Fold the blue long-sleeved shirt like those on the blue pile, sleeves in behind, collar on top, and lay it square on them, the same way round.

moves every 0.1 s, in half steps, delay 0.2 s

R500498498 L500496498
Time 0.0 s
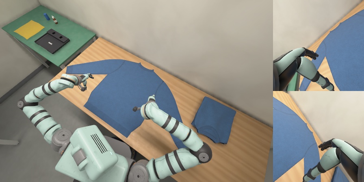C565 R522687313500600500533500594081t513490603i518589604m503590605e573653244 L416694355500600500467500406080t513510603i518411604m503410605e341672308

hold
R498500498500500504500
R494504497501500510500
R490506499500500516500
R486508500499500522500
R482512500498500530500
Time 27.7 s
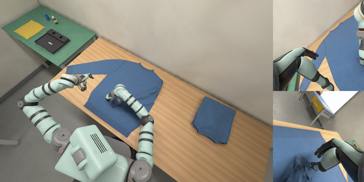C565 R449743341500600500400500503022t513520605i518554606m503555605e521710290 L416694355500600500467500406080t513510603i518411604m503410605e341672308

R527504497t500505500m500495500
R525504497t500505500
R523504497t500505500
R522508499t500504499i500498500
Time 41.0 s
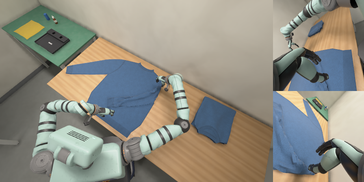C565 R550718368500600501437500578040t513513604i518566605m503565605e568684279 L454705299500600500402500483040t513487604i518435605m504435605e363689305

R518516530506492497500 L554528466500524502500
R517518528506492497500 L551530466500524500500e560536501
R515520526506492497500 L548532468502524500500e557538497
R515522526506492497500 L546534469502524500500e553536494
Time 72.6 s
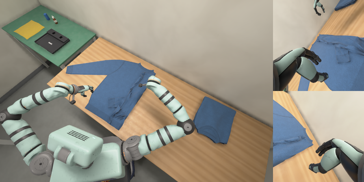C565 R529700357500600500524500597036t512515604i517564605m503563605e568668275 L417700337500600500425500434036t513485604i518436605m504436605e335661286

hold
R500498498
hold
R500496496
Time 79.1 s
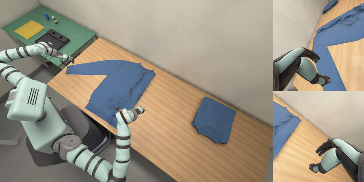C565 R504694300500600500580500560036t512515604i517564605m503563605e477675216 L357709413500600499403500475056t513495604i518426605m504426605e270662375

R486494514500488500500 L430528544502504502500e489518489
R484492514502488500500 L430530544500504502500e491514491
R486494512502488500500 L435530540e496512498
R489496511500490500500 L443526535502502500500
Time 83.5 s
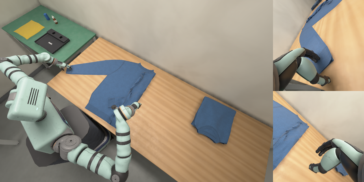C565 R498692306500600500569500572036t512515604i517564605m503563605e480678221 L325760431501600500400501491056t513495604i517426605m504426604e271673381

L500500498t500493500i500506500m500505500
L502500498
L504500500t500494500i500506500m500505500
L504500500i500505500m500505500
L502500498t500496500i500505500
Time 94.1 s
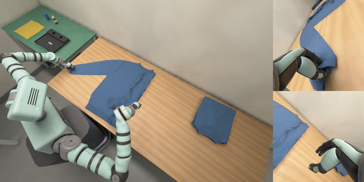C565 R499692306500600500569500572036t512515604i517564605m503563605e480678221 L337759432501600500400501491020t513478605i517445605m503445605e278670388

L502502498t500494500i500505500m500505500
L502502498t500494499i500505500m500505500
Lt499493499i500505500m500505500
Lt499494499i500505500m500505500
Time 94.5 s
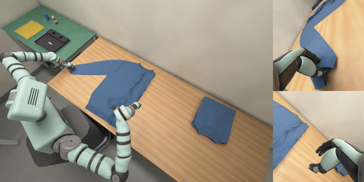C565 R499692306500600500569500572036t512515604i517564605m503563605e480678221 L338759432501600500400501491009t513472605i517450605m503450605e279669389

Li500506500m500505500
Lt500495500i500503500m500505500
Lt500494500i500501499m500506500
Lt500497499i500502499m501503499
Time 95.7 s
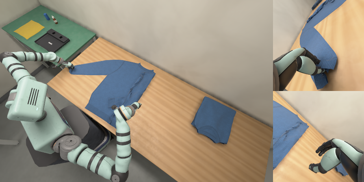C565 R499692306500600500569500572036t512515604i517564605m503563605e480678221 L338759432501600500400501491000t513469605i518457606m504458606e279669389

L508478499
L512472499m501514492
L512470497
L512468497
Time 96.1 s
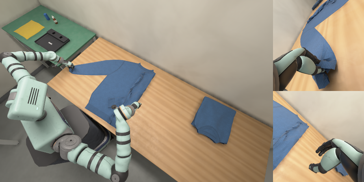C565 R499692306500600500569500572036t512515604i517564605m503563605e480678221 L340757433500600500400500491000t513468605i518457606m504459605e279669388

L512470499
L508476499
L506480499
L504486498
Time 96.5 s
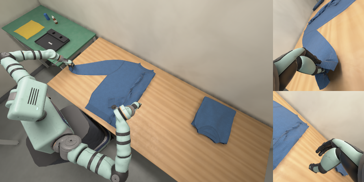C565 R499692306500600500569500572036t512515604i517564605m503563605e480678221 L342751433500600500400500491000t513468605i518457606m503459605e278668387

L502492498
hold
hold
hold
hold
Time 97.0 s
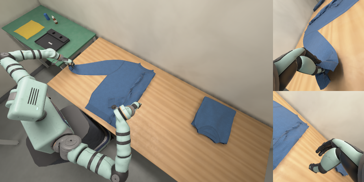C565 R499692306500600500569500572036t512515604i517564605m503563605e480678221 L343749433500600500400500491000t513468605i518457606m503460605e277668387

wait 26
L505486495500502500500
L509472491500504500500
L516460486500504500500
L520450482500506500500
L525444481500508500500
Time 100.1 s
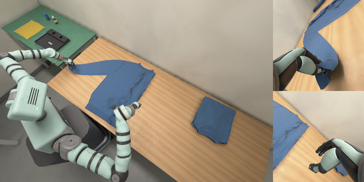C565 R499692306500600500569500572036t512515604i517564605m503563605e480678221 L344746432500600500400500492000t513468605i518457606m503460605e277668386

L529440477500508500500
L531440474500508500500
L533442474500510500500
L533444474500510500500
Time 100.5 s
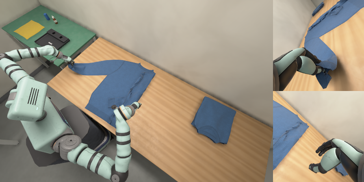C565 R499692306500600500569500572036t512515604i517564605m503563605e480678221 L350735428500600500400500497000t513468605i518457606m503460605e275667384

L534446472500510500500
L536450470498510498500
L538452468498510498500
L538452466500512500500
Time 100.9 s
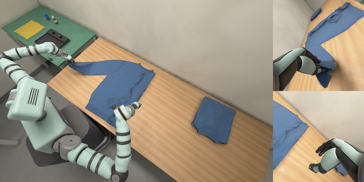C565 R499692306500600500569500572036t512515604i517564605m503563605e480678221 L356724423499600501400499504000t514468605i518457606m503460605e276666384

L539452464500514500500
L539452462500516500500
L541454459498516500500
L544458457498514498500
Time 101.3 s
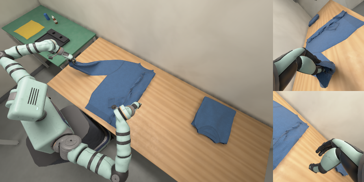C565 R499692306500600500569500572036t512515604i517564605m503563605e480678221 L366713415500600500401500514000t514468605i518457606m503460605e279664387

L544460457500514498500
L544464457500514500500
L544470457500514500500
L546474457498514500500
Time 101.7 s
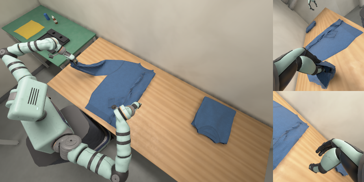C565 R499692306500600500569500572036t512515604i517564605m503563605e480678221 L375705408500600500403500523000t514468605i518457606m503460605e285662392

L548476457498516498500
L549480458500516498500
L550480456500516500500e556478523
L552480456500516500500
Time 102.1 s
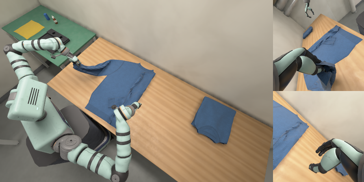C565 R499692306500600500569500572036t512515604i517564605m503563605e480678221 L386698397500600500407500536000t514468605i518456606m503460605e294659398

L552482456500516498500
L552486456498516498500
L552490456500516498500
L550492456500514498500
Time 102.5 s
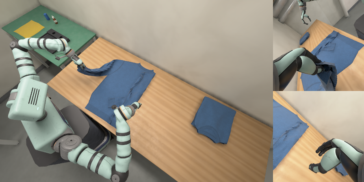C565 R499692306500600500569500572036t512515604i517564605m503563605e480678221 L398695388499600500412499547000t514468605i518456606m503460605e306654402

L550496456500514500500
L549504458500514500500
L549510458498514498500e566492504
L548516457498514498500
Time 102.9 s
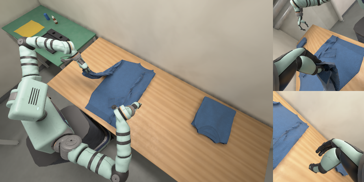C565 R499692306500600500569500572036t512515604i517564605m503563605e480678221 L410694379499600500418499557000t514468605i518456606m503460605e321651405

L548520457500514498500
L548524457500514498500
L548528457500514498500
L547530459500512498500
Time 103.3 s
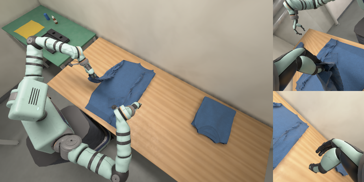C565 R499692306500600500569500572036t512515604i517564605m503563605e480678221 L420697370499600500424499565000t514468605i518456606m503461605e336650406

L545530461500512498500e567516492
L541530461500514498500e564516490
L539532462500514498500e560520489
L539534464500512498500e560524487
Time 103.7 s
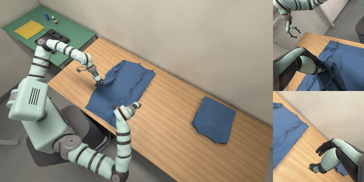C565 R499692306500600500569500572036t512515604i517564605m503563605e480678221 L431704361499600500431499572000t514468605i518456606m503461605e351653405

L538538466500512498500e560528485
L538540466498512498500
L536544466498512500500
L534546468500512498500
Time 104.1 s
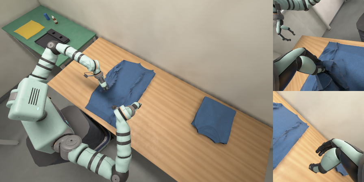C565 R499692306500600500569500572036t512515604i517564605m503563605e480678221 L442713352500600500439500580000t514468605i518456606m503461605e364657402

L532548468500512498500
L532548470500510498500
L532548472500510498500
L530550471500510498500
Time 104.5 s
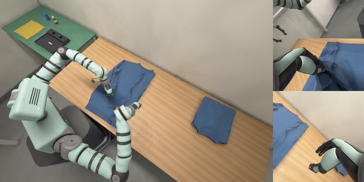C565 R499692306500600500569500572036t512515604i517564605m503563605e480678221 L451724345499600500447500585000t514468605i518456606m503461605e376666397

L527552473500508498500e542544469
L525552475500508498500e536540468
L523552477500506498500
L521550478500504498500
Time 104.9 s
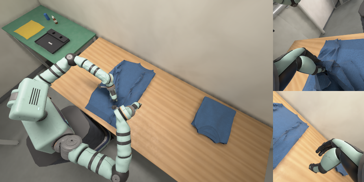C565 R499692306500600500569500572036t512515604i517564605m503563605e480678221 L458735338499600500454500589000t514468605i518456606m503461605e386675391

L518544482500504498500
L514534488500504498500
L507524491
L501512494
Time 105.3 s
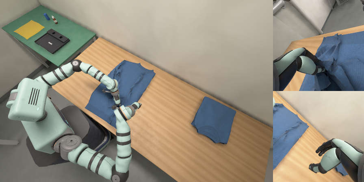C565 R499692306500600500569500572036t512515604i517564605m503563605e480678221 L464747333500600499458500591000t515468605i518456606m503461605e392685385

hold
hold
hold
L498496500
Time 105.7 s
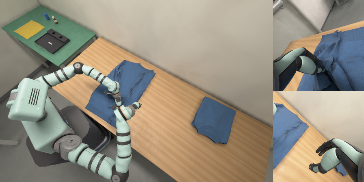C565 R499692306500600500569500572036t512515604i517564605m503563605e480678221 L465751332500600500459500591000t515468605i518456606m503461605e393688383

hold
L498498500498502500500
L498500500494502497500
L496502500491500495500
L496502502487500494500
L496504502485500492500
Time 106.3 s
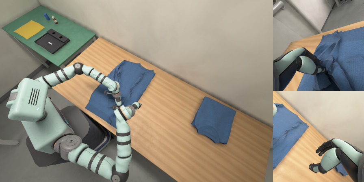C565 R499692306500600500569500572036t512515604i517564605m503563605e480678221 L465751332501600498459502591000t515468605i518456606m503461605e393689383

L498506502485500492500
L498504500485500492500
L496502500485500494500
L496502500489500495500
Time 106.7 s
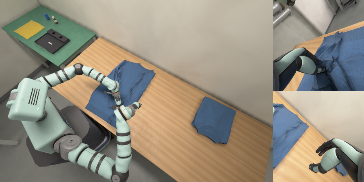C565 R499692306500600500569500572036t512515604i517564605m503563605e480678221 L465752332505599488459513591000t515468605i518456606m503461605e390695386

L496502500493500495500
hold
L498498500498500500500
hold
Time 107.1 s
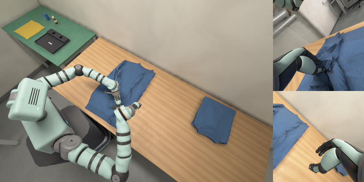C565 R499692306500600500569500572036t512515604i517564605m503563605e480678221 L465754332509597479460523589000t515467605i518456606m503461605e388701388

hold
L496496500
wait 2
Lt503468482i497522488m501506495
Lt500489494i499504497m500493499
Lt498510499i499489499m500485500
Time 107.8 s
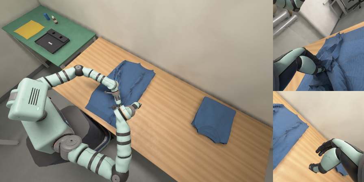C565 R499692306500600500569500572036t512515604i517564605m503563605e480678221 L465754332510597478460524589000t515467605i518456606m503461605e387701387

Lt498515500i499485499m500482501
Lt498517500i499484499m501483501
Lt499510500i500491500m500492501
Lt500503500i500498500
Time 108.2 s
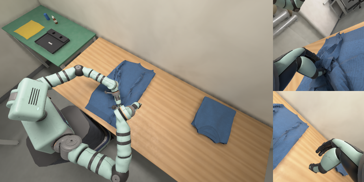C565 R499692306500600500569500572036t512515604i517564605m503563605e480678221 L465754332510597478460524589018t513476604i517445605m503445605e387701387

hold
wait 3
L498494500
hold
L496496500
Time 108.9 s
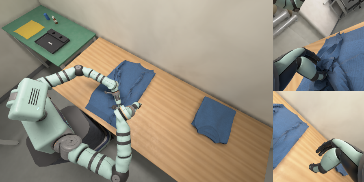C565 R499692306500600500569500572036t512515604i517564605m503563605e480678221 L465754332510597478460524589029t513481604i517440605m503440606e387701387

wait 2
L498498500
L498500496
L501500488e509498491
L504500482
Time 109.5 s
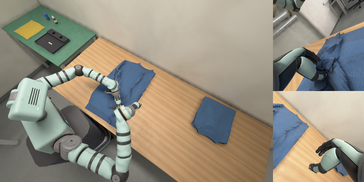C565 R499692306500600500569500572036t512515604i517564605m503563605e480678221 L466754332510597478460524589029t513481604i517440605m503440606e387701387

L507498479
L507498477
L507498475
L507498475
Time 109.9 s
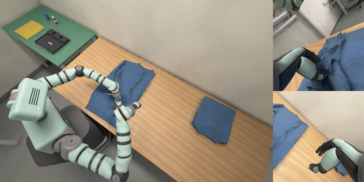C565 R499692306500600500569500572036t512515604i517564605m503563605e480678221 L467754329510597478460524589029t513481604i517440605m503440606e390701385

L507498473
L507496473
L507494473
L507494473t500499500
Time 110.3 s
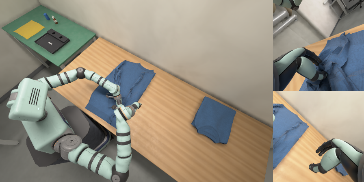C565 R499692306500600500569500572036t512515604i517564605m503563605e480678221 L469755322510597478460524589029t513482604i517440605m503440606e393701381

L507492473
L507486477
L506474481e512482485
L504462486
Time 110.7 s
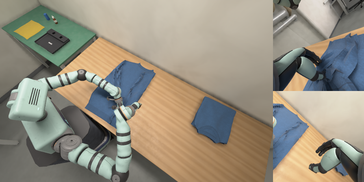C565 R499692306500600500569500572036t512515604i517564605m503563605e480678221 L472754316510597478460524589028t513481604i517440605m503440606e396701377

L499452490
L498446496
L498460500
hold
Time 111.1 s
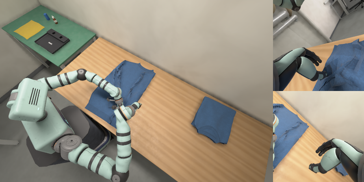C565 R499692306500600500569500572036t512515604i517564605m503563605e480678221 L473747313510597478460524589028t513481604i517440605m503440606e398696375

hold
hold
hold
hold
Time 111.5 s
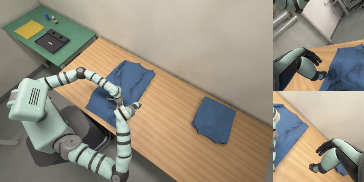C565 R499692306500600500569500572036t512515604i517564605m503563605e480678221 L473742313510597478460524589028t513481604i517440605m503440606e398693376

L494496501
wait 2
L496498502
hold
Rt500498500i500501500m500502500 L496496502t500502500i500499500m500499500
R496496500500498500500t500493500i500507500m500508500 L491488509502496500500t500508500i500493500m500493500
R494496501500496500500t500491500i500509500m500509500 L484478518504492502500t500513500i500488500m500488500
